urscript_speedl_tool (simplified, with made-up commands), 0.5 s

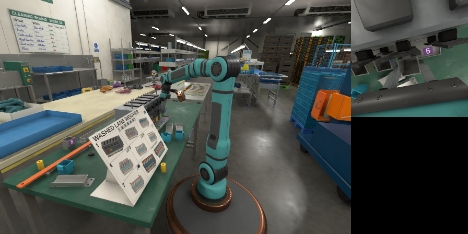R -91 393 1304, -13 99 3, 26 1 97, 49. Base. Camera 531, 1 34 94, 100 -2 0

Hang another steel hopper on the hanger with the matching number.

speedl(in_tool([0.018, 0.001, 0.005, -0.01, -0.01, 0.00]), a=5)
rq_move(164)
set_base([0.000, 0.000, 0.000])
